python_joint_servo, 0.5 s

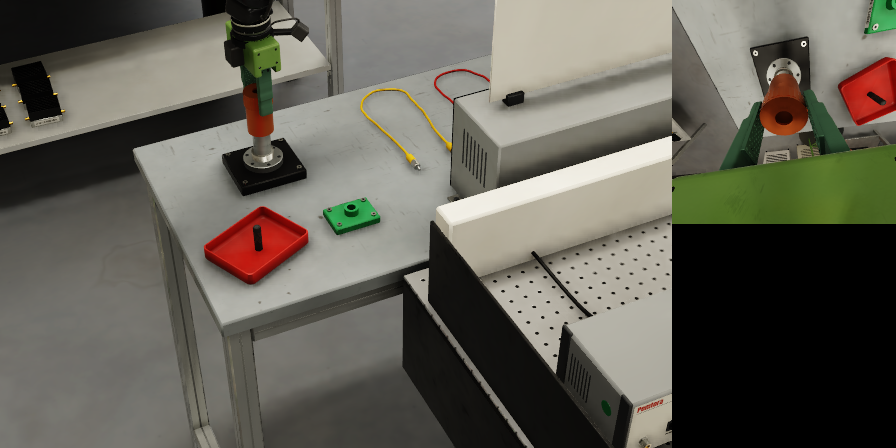R joints -8 39 84 0 56 -168, 932 127 141, 0 0 -100, -7 -100 0, 49. Torso joints 613. Camera 222 -1301 1191, 39 66 -64, 84 -53 -3
arm.servo_j([-0.145, 0.684, 1.474, -0.003, 0.984, -2.926])
arm.gripper.move(0.049)
torso.move(0.613)

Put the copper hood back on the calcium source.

arm.servo_j([-0.145, 0.706, 1.500, -0.003, 0.933, -2.926])
arm.gripper.move(0.039)
